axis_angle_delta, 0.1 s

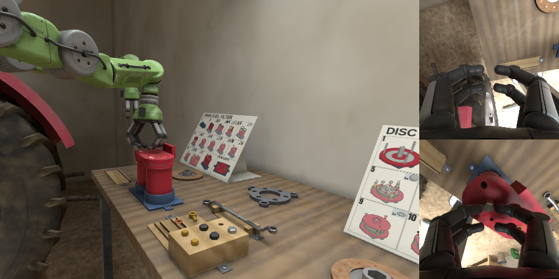R 465 68 957, -10 -10 -99, 69 -72 0, 18, tips 19 -17 131, 18 17 131, -18 16 130, -18 -17 131. L 529 458 1032, 0 0 -100, -24 -97 0, 15, tips 19 15 131, 18 -16 131, -18 -15 131, -18 16 131. Base. Camera 195 -734 1109, 54 83 -14, 84 -54 2

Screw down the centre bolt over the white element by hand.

right position: 0.2 -0.2 0.0; rotation: 0.00 0.00 1.00 12.5; gripper: 0.8; thumb: 0.0 0.5 0.0; index: 0.0 -0.6 0.0; middle: 0.0 -0.5 0.1; ring: 0.0 0.6 0.0
left position: 0.0 0.0 0.0; gripper: 1.5; thumb: 0.0 0.0 0.0; index: 0.0 0.0 0.0; middle: 0.0 0.1 0.0; ring: 0.0 0.0 0.0
base: 0.0 0.0 0.0
